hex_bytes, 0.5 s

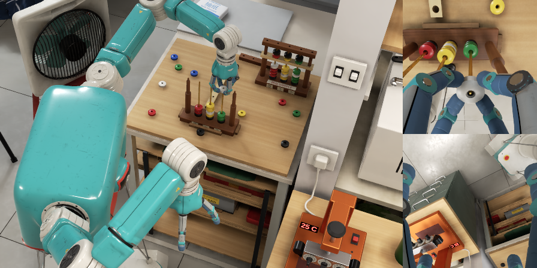R -9 1152 736, 0 100 0, 6 0 100, 126, tips 0 -73 123, 72 0 123, 0 72 123, -72 0 123. L 108 1400 1400, -1 100 1, 92 0 40, 22, tips 0 19 123, 17 0 123, 0 -17 123, -18 0 123. Base. Camera 2349, 2 76 65, 100 -3 0

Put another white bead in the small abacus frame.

8008008008008008000008008008008008008008008008008008008007F57F7B70800800800F1A800800800800800800800800800800800800800800800
